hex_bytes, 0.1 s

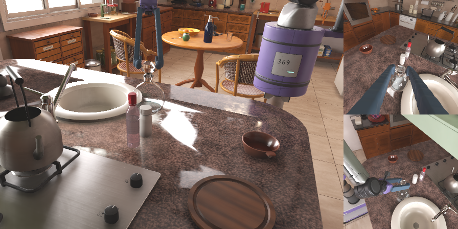R -81 328 1083, 6 74 -67, -100 0 -9, 58. Camera 551, 2 46 89, 100 -5 0

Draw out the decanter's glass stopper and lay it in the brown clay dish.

8258097D2800800800BF9
